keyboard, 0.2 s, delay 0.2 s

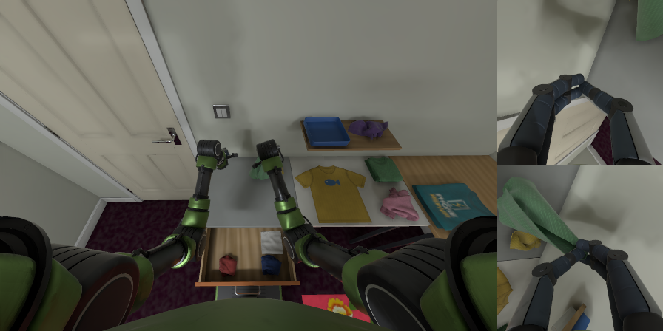R 72 680 555, -18 62 77, -55 -71 44, 0, tips 0 -1 143, 12 3 146, -12 4 146. L -123 695 552, 7 64 76, 22 73 -64, 0, tips 0 7 144, 12 -3 146, -12 -3 146. Base. Head 0 55. Camera 1757, 0 82 57, 100 0 0

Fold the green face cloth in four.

-
